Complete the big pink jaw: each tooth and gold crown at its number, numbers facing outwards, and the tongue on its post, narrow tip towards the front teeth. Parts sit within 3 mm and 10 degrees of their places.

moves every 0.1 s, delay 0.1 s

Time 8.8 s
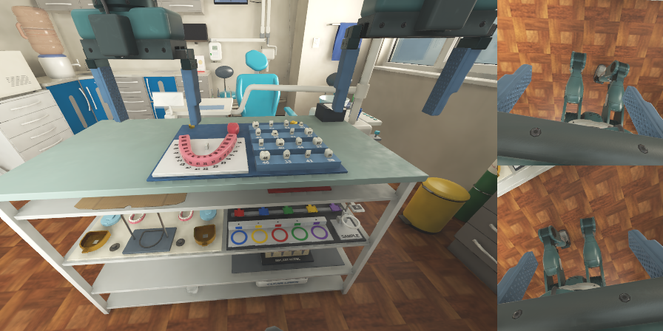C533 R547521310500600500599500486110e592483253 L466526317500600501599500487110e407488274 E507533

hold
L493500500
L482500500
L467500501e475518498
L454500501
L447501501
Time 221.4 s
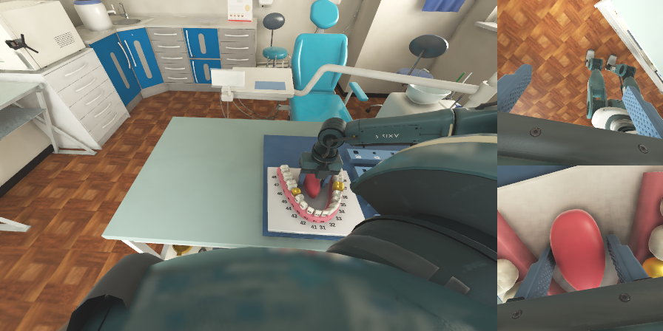C548 R554629339500600499600500491063e612543303 L389520261499600501587500549110e384497193 E470548

R500490500
R500480500
R499468500
R500458501
R500453501
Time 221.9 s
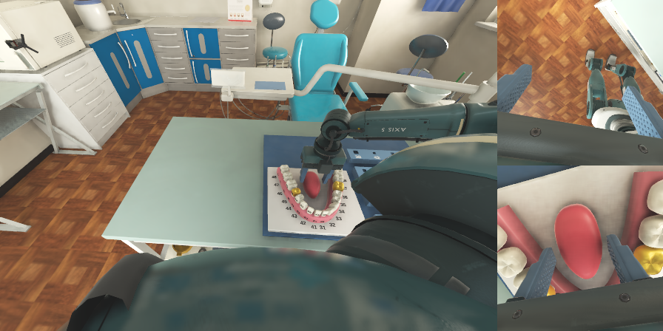C548 R554620338500600499600500491063e614541301 L389520261499600501587500549110e384497193 E470548

R500453500
R499454500
R499459500
R500470501
R500482501
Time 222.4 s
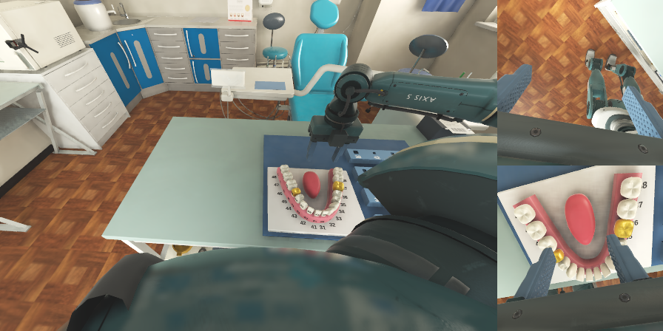C548 R554596338499600499600500491063e616537297 L389520261499600501587500549110e384497193 E470548

R500492500
R500498500
R500500500
hold
hold
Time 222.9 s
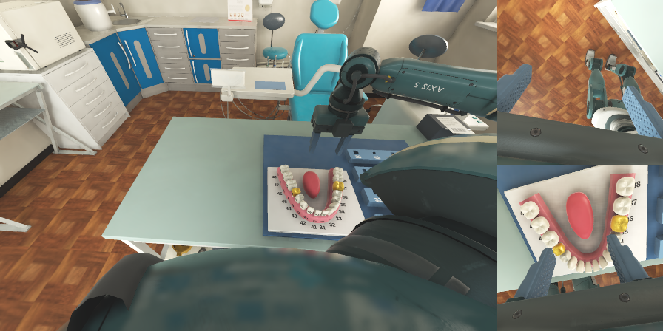C548 R554591339500600499600500491063e616537297 L389520261499600501587500549110e384497193 E470548

hold
hold
hold
hold
hold
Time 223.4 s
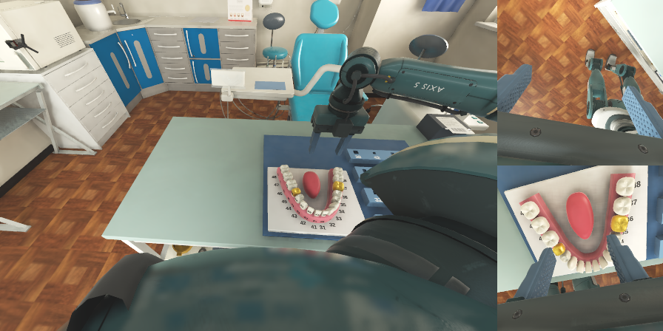C548 R554591339500600499600500491063e616537297 L389520261499600501587500549110e384497193 E470548

done
